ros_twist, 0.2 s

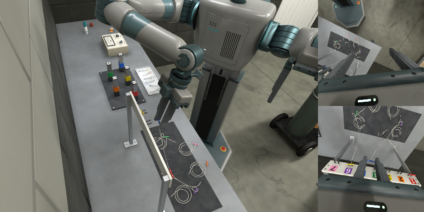R 601 -16 313, 27 -14 -95, 51 86 1, 29. L 472 340 494, 0 0 -100, 0 100 0, 128. Camera 1043 224 921, -60 -34 -72, -54 84 5

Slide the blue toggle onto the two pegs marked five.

right_twist: {linear: {x: 0.003, y: -0.049, z: -0.001}, angular: {x: 0.01, y: 0.00, z: 0.05}}
right_gripper: {position: 0.024}
left_twist: {linear: {x: -0.001, y: 0.002, z: 0.000}, angular: {x: 0.00, y: 0.00, z: 0.00}}
left_gripper: {position: 0.128}
